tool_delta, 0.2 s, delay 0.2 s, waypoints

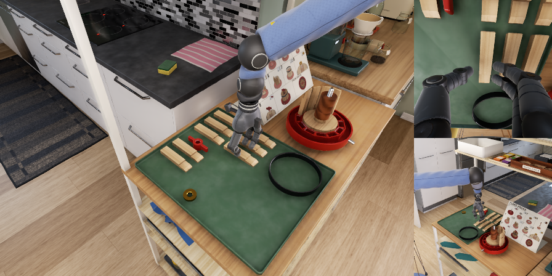R 123 673 652, 0 100 0, 69 0 73, 40, tips 0 -32 177, 15 30 178, -15 31 178. Base. Camera 736, -1 69 72, 100 1 0

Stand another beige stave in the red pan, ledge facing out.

R497500508499500501501t500500500i500500500m500500500 B500500500
